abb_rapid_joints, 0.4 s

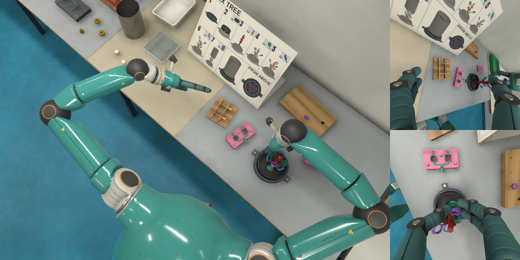R joints 129 70 -81 114 -74 86 -82, 469 -136 154, 10 5 -99, 90 -44 7, 12, tips 0 -15 145, 12 12 145, -12 17 147. L joints 71 99 -30 115 -57 48 -54, 519 210 200, 39 -68 -62, -14 -71 69, 126, tips 0 73 146, 12 -71 147, -12 -72 147. Torso joints 380. Base. Camera 67 -38 1236, 28 16 -95, 46 -89 -1
T_ROB_R: MoveAbsJ [129.5,70.5,-81.0,114.3,-73.8,85.5,-81.9], vmax, fine, tool0;
T_ROB_R: g_MoveTo 12.4;
T_ROB_R: Set_thumb [0.0,-14.9,145.4];
T_ROB_R: Set_index [11.5,12.0,145.4];
T_ROB_R: Set_middle [-11.5,17.2,146.7];
T_ROB_L: MoveAbsJ [71.0,98.7,-30.1,115.4,-56.8,48.4,-54.5], vmax, fine, tool0;
T_ROB_L: g_MoveTo 126.1;
T_ROB_L: Set_thumb [0.0,73.3,145.8];
T_ROB_L: Set_index [11.5,-71.5,147.1];
T_ROB_L: Set_middle [-11.5,-72.2,147.1];
Set_torso [379.7];
Set_base [0.0,0.0,0.0];

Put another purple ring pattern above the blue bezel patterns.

T_ROB_R: MoveAbsJ [128.7,70.8,-81.4,115.4,-74.5,85.7,-82.7], vmax, fine, tool0;
T_ROB_R: g_MoveTo 0.0;
T_ROB_R: Set_thumb [0.0,-11.5,144.4];
T_ROB_R: Set_index [11.5,11.9,145.5];
T_ROB_R: Set_middle [-11.5,11.4,144.9];
T_ROB_L: Set_thumb [0.0,73.4,145.8];
T_ROB_L: Set_index [11.5,-71.0,147.3];
T_ROB_L: Set_middle [-11.5,-72.4,147.2];
